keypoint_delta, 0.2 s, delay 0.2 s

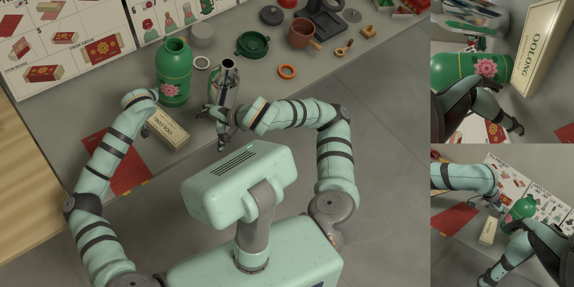R 94 961 592, -22 97 -14, -50 1 87, 81, tips 13 -17 100, 18 95 101, 3 96 102. L -103 1075 752, -49 80 34, -68 -11 -73, 80, tips 13 7 104, 18 -85 106, 3 -86 105. Base. Camera 1150, 10 86 50, 99 -11 0

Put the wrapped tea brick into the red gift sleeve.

R500500500t500500500i500500500m500500500 L511502493503501503497500496t500498500i500499500m500500500 B500500500
